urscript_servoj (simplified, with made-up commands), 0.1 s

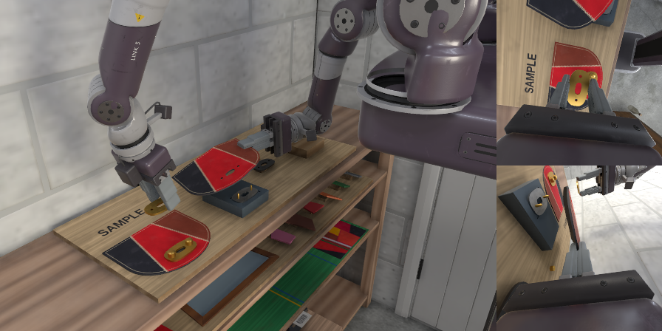R joints 11 76 57 36 -80 -84 101, 470 -44 105, 36 93 -8, 3 7 100, 3. L joints 18 45 45 64 32 38 41, 457 241 117, -2 -35 -94, -100 6 0, 36. Torso joints 875. Base. Camera -61 722 539, 50 -73 -46, -83 -56 -1
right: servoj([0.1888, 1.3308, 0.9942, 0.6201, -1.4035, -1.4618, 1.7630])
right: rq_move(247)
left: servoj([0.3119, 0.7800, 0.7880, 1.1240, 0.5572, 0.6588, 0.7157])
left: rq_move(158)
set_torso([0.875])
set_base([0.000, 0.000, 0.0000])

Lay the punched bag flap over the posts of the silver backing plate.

right: servoj([0.1998, 1.4583, 0.8502, 0.5345, -1.5770, -1.4910, 1.8608])
right: rq_move(255)
left: rq_move(185)
